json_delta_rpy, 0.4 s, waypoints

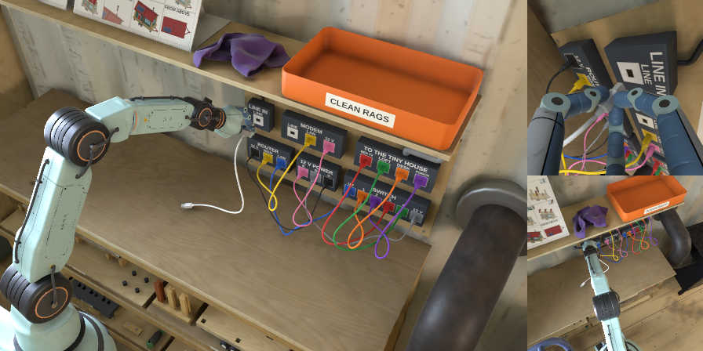R 694 -110 294, 76 -14 -63, 34 -75 57, 8, tips 0 -16 146, 6 3 142, -11 8 146. Base. Camera -338 -801 1298, 61 38 -70, 52 -85 0

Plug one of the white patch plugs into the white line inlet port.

{"arm": {"position": {"x": 17.2, "y": -1.2, "z": -3.0}, "rotation": {"roll": 0.0, "pitch": -0.2, "yaw": 0.1}, "grip": 0.00, "thumb": {"thumb_x": 1.0, "thumb_y": 6.0, "thumb_z": -3.0}, "index": {"index_x": 2.9, "index_y": 1.6, "index_z": 1.5}, "middle": {"middle_x": 0.8, "middle_y": -6.0, "middle_z": -2.1}}}
